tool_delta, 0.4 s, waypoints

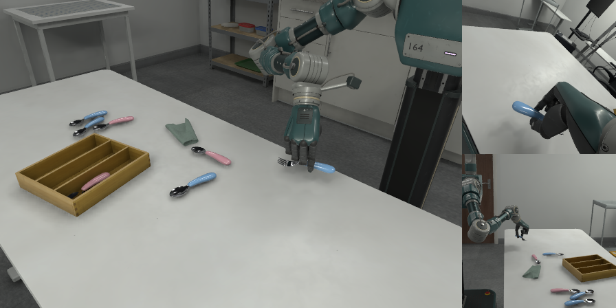R 192 466 716, 13 99 1, -30 5 -95, 8, tips 16 27 123, 16 55 127, 6 44 74, -10 40 67, -22 39 60. Camera 535, 0 52 85, 100 -1 0

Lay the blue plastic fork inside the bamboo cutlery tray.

R376526464491508547492t501505499i500495499m500500501r500500500l500500500
